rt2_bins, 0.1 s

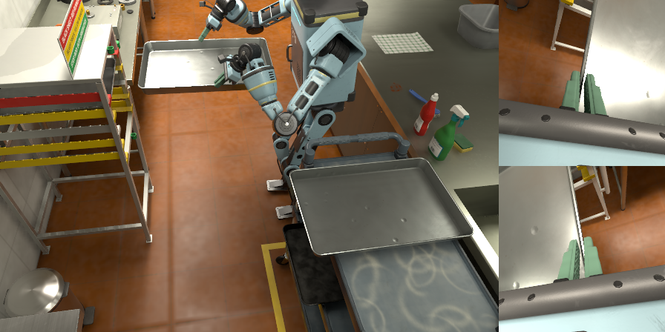R 510 -194 1096, 61 17 -77, 0 -98 -22, 8. L 452 187 1096, 62 -17 -77, -1 -98 21, 8. Base. Camera 496 1524 2023, -10 -67 -73, -99 11 3

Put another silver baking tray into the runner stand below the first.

0 128 128 128 128 128 128 255 128 128 128 128 128 128 254 129 128 128
